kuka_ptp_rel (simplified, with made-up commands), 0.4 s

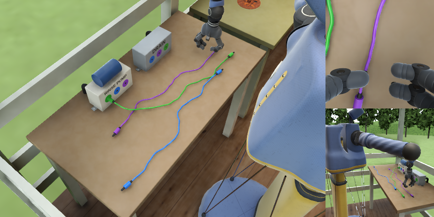R joints 70 84 -90 125 -74 -16 132, 496 -537 60, 6 -3 -100, 100 -6 6, 28, tips 0 -26 158, 15 24 160, -15 25 160. Torso joints 880. Base. Camera 240 773 1274, 22 -55 -81, -93 -37 0

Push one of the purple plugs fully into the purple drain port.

PTP_REL {A1 -2.76, A2 4.03, A3 -0.42, A4 -3.14, A5 0.78, A6 0.52, A7 -1.95}
GRIP(28.2)
